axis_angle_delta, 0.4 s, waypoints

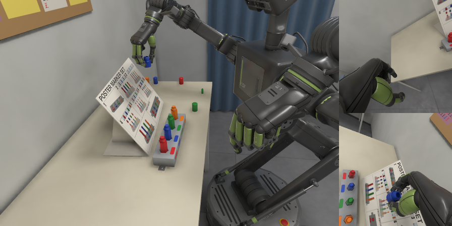R 484 -98 323, 0 -1 -100, 87 50 -1, 20, tips 15 29 124, 24 65 125, 6 63 125, -10 43 56, -22 42 51. L 340 431 301, 0 0 -100, -100 9 0, 27, tips 15 -17 125, 15 -75 125, 6 -44 74, -10 -41 66, -21 -39 59. Base. Camera 544 728 599, -13 -84 -53, -98 20 -8

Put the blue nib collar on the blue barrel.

right position: -2.3 10.0 -10.1; rotation: 0.04 0.01 1.00 23.6; gripper: 0.5; thumb: 0.0 1.6 -0.5; index: -0.1 -0.7 -0.2; middle: 0.0 -0.9 -0.4; ring: 0.0 0.0 0.0; little: 0.0 0.0 0.0
left position: 0.0 0.0 0.0; rotation: 0.97 0.23 -0.11 0.1; thumb: 0.0 0.0 0.0; index: 0.0 -0.1 0.0; middle: 0.0 0.0 0.0; ring: 0.0 0.0 0.0; little: 0.0 0.0 0.0
base: 0.0 0.0 0.0
